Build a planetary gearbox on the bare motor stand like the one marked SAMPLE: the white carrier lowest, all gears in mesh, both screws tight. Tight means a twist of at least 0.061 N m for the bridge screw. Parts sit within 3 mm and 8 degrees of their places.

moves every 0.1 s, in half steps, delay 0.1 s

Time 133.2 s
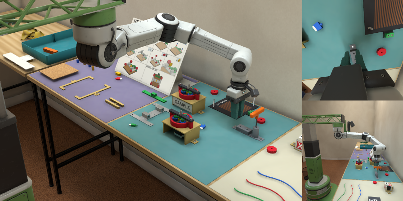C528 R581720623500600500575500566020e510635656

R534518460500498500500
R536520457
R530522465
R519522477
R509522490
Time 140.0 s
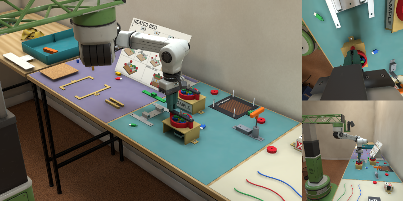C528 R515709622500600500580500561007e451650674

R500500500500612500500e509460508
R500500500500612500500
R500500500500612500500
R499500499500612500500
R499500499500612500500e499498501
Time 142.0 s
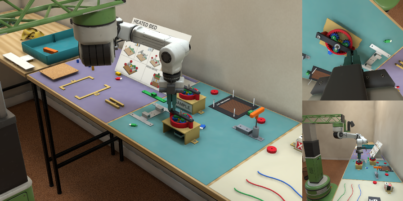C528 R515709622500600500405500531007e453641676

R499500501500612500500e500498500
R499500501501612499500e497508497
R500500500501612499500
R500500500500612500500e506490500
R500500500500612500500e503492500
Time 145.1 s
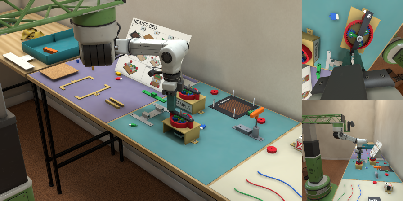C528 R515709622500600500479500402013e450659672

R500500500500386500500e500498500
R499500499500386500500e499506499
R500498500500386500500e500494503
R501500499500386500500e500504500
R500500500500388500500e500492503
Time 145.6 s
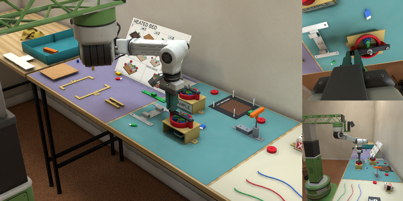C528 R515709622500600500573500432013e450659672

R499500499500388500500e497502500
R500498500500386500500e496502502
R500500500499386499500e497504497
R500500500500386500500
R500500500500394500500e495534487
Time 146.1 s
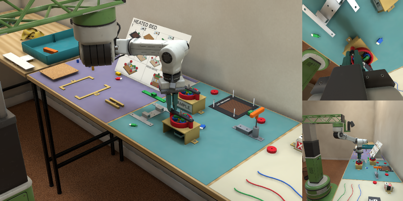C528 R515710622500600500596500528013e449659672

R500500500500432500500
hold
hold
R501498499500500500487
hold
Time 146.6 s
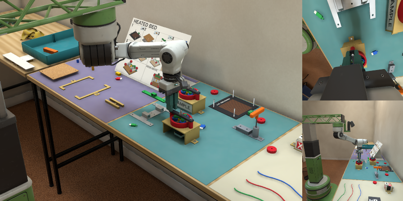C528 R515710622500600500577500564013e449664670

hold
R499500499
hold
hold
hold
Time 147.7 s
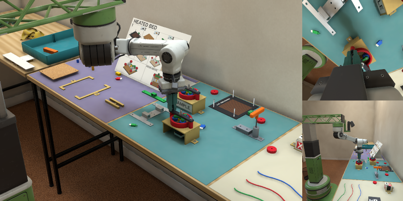C528 R515710622500600500599500517007e450658672

R500500500501612499500
R500500500501612499500e509456511
R500500500500612500500
R500500500501612501500
R500500500501612501500e513464507
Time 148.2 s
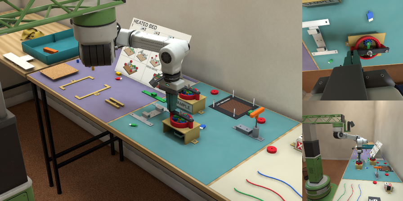C528 R515710622500600500558500418007e452646676

R500500500500612500500
R500500500500612500500
R500500500500612500500e499498501
R500500500500612500500
R500500500500612500500e501504499
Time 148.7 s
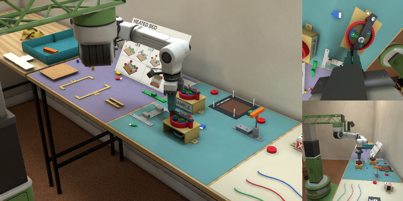C528 R515710622500600500470500405007e454641676

R500500500501612499500e499506499
R500500500501612499500
R500500500500612500500e497506500
R500500500500612500500
R500500500500612500500
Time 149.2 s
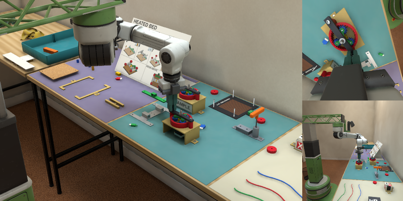C528 R515710622500600500403500476007e454641676

R500500500500612500500e497504500
R500500500500612500500
R500500500500612500500e500500500
R500500500500612500500e494510500
R500500500500612500500
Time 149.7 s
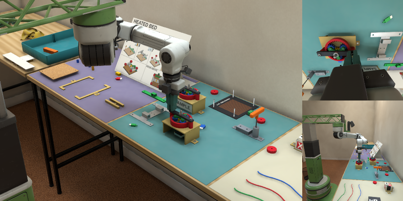C528 R515710622500600500429500570007e454640676

R500500500500612500500e500492503
R500500500500612500500e500492503
R500500500500604500510e500502500
R500500500500566500506
R500500500500526500500
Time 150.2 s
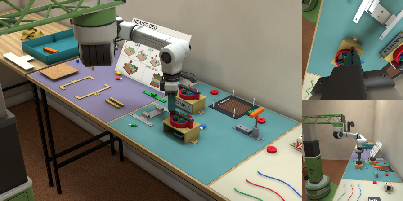C528 R515710622500600500521500598007e454640676

hold
hold
hold
hold
hold
R500500500500454500500
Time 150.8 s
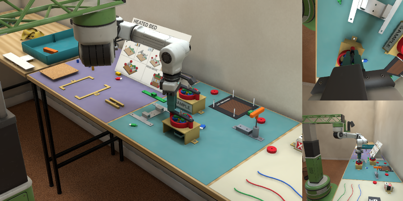C528 R515710622500600500532500595013e454640676

R500500500500410500500
R500498500500390500500
R499498499500388500500
R499500499500388500500
R500500500500388500500
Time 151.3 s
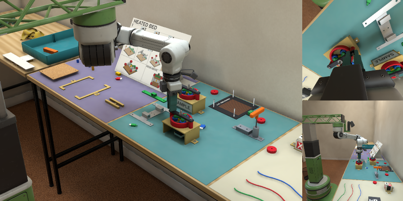C528 R515710622500600499461500592013e452647675

R500500500501388501500
R500500500501388501500
R500500500500388500500
R500500500500388500500e495522493
R499498499500388500500e501506496
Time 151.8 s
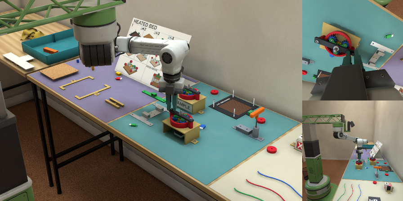C528 R515710622500600500401500515013e450658672

R500498500501388501500e501506499
R500500500500388500500e501500499
R500500500500388500500e500500500
R500500500500388500500e501494501
R500500500500388500500e500508497
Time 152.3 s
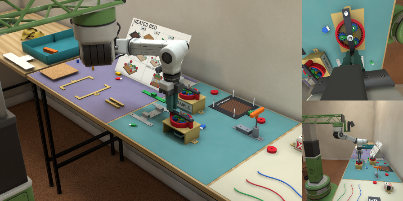C528 R515710622500600500436500423013e449659672

R500500500500388500500e500500500
R499500499500388500500e501502499
R500498500500388500500e501494501
R501500499500388500500e503500500
R500500500500388500500e503492503
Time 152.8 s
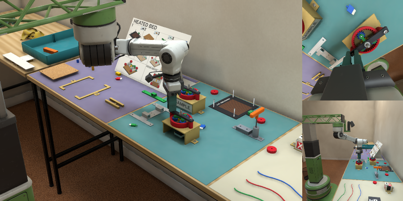C528 R515710622500600500532500405013e449659672

R499500499500388500500e499504499
R500498500500388500500e501502499
R500498500500388500500e499504499
R500500500500388500500e501496501
R500500500499388499500e497498500
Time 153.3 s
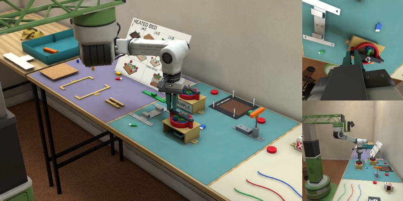C528 R515710622500600500597500478013e450659672

R500500500500388500500
R499498499500394500500e494536486
R500500500500432500500
R500500500500474500500
hold
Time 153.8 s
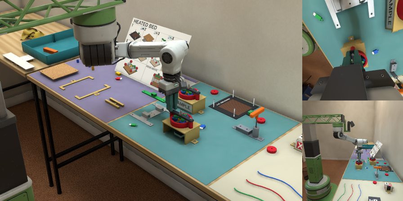C528 R515710622500600500578500562013e449664670

R500498500500502500487
hold
hold
hold
hold
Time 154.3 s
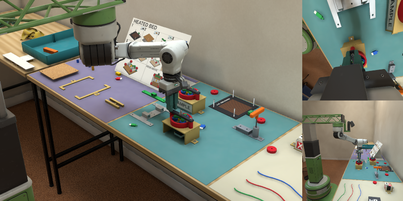C528 R515710622500600500577500563012e449664670

hold
hold
hold
R501500499501544499500
R501500499501590499500e505462515
R500500500500610500500
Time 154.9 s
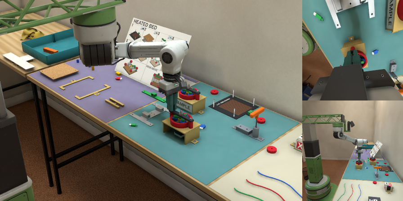C528 R515710622500600500584500554008e449663670

R499500499500612500500e508454515
R499500499500612500500
R499500499500612500500
R499500499501612501500e509460511
R499500499501612501500
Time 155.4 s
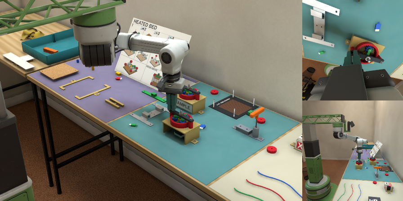C528 R515710622501600500590499457008e451652674

R499500499500612503500e513456509
R499500499499612501500
R499500499500612500500
R499500499500612500500e504488501
R497500500501612501500e503498500
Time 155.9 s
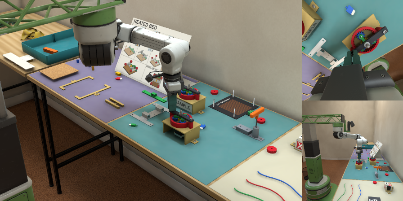C528 R515710622501600500511500401008e453641676

R497500500501612501500
R497500500501612501500e501498501
R499500501500612500500e500506497
R499500501500610500500
R499500501500610500500e499502499
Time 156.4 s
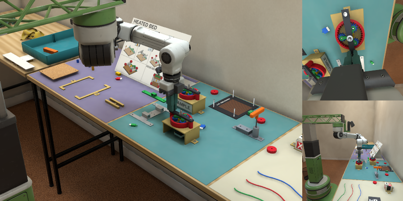C528 R515710622500600500421500439008e453641676

R499500501501612501500e500506500
R499500501503612500500
R499500501501612499500e500504497
R499500501500612500500
R500500500500612500500e503494500
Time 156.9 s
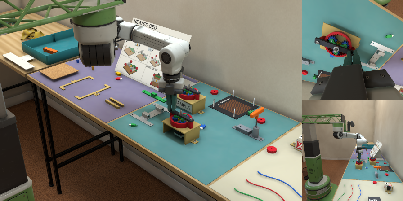C528 R515710622500600500406500535008e454640676

R500500500501612501500e499506501
R500500500500612500500
R500500500500612500500e499498501
R500500500500612500500e499500501
R500500500500604500510
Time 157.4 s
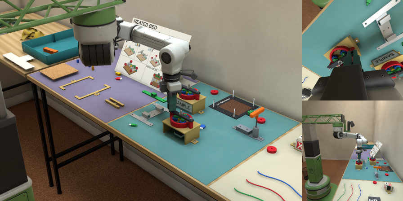C528 R515710622500600500481500598008e454640676

R500500500500566500506e499498501
R500500500500526500500
hold
hold
hold
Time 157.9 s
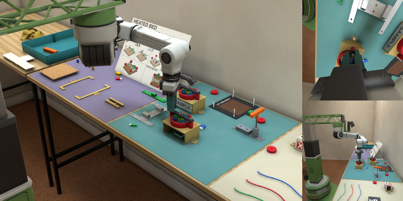C528 R515710622500600500531500595018e454640676

hold
hold
R500500500500454500500
R500500500500410500500
R500498500500390500500
R500498500500388500500
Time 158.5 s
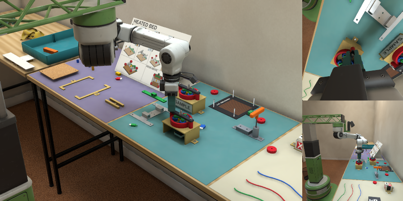C528 R515710622500600500500500600014e453643676

R500500500500388500500
R500500500500388500500
R499500499500388500500
R499500499500388500500
R500500500501388501500
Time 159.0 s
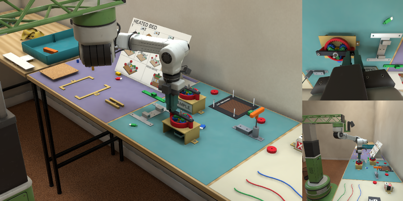C528 R515710622500600499415500552014e450653674

R500498500501388501500e500526492
R501498499500388500500e501502499
R500500500500388500500
R500500500500388500500e499498501
R500500500500388500500e500500500
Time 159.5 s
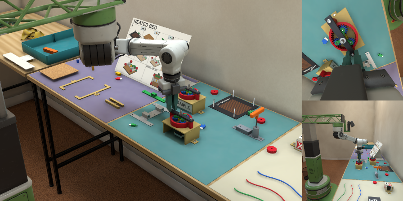C528 R515710622500600500411500454014e449660672

R500498500500390500500e503490503
R500500500500388500500e501502499
R500500500500388500500e503492503
R500500497500388500500e503500500
R500498500500388500500e501500499
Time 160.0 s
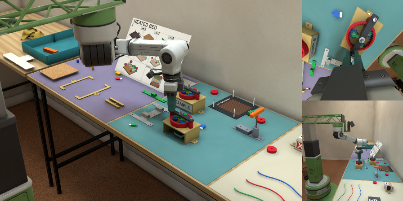C528 R515710622500600500503500400014e450659672

R500500500500388500500e500506497
R500500500500388500500e499500501
R499500499500388500500e500500500
R500498500500388500500e500494503
R500500500500388500500e499500501
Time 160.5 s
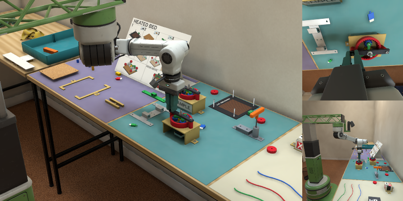C528 R515710622500600500581500441014e450659672

R500500500500388500500e499508499
R500500500499388499500e499500499
R500498500499388499500
R500498500500396500500e495528490
R500500497500434500500
